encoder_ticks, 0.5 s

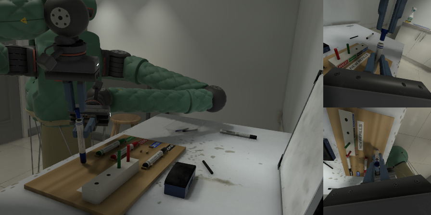R joints 99 35 -87 98 112 -96 93, 747 -76 184, -21 11 -97, -47 -88 0, 15. L joints 76 35 -87 129 3 -68 -99, 724 -63 108, 87 -43 -24, -44 -90 0, 15. Torso joints 454. Base. Camera 1359 -172 320, -86 46 -22, 46 89 5
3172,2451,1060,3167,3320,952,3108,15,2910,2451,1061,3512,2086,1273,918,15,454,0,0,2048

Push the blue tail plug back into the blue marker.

3166,2450,1058,3170,3319,954,3112,5,2910,2451,1061,3512,2086,1273,918,0,454,0,0,2048
